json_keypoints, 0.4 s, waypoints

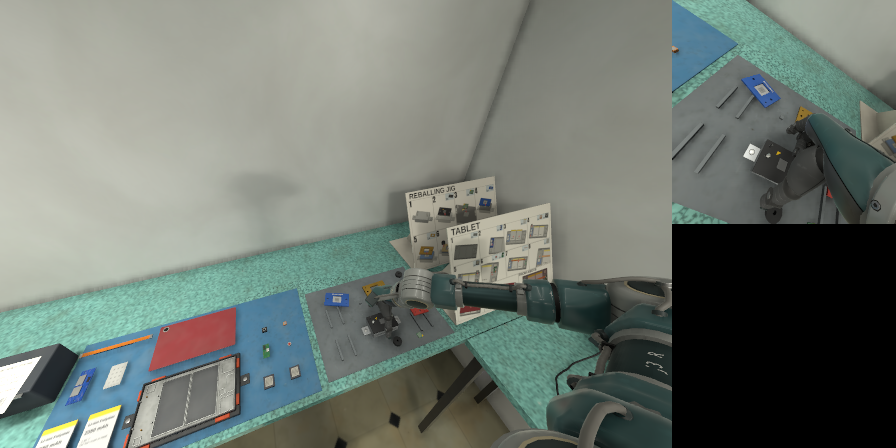R 428 -288 34, -17 13 -98, 98 -7 -18, 71, tips 15 -12 123, 15 104 124, 6 44 74, -10 40 66, -21 39 60. Base. Camera 133 -38 652, 75 -29 -60, -37 -93 0
{"arm": {"points": [448.4, -303.3, 151.4, 383.9, -284.3, 42.2, 472.9, -291.0, 26.1], "thumb": [15.1, -12.0, 122.8], "index": [15.0, 103.9, 124.3], "middle": [6.2, 43.6, 74.4], "ring": [-10.0, 40.1, 66.1], "little": [-21.1, 38.9, 59.8]}, "base": [0.0, 0.0, 0.000]}

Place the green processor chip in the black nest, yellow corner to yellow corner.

{"arm": {"points": [447.2, -304.6, 164.6, 393.0, -287.2, 53.6, 459.4, -291.5, 41.2], "thumb": [15.0, 4.5, 122.0], "index": [15.1, 89.8, 124.8], "middle": [6.2, 43.5, 73.7], "ring": [-10.0, 40.2, 66.0], "little": [-20.9, 38.8, 59.7]}, "base": [0.1, 0.0, 0.000]}
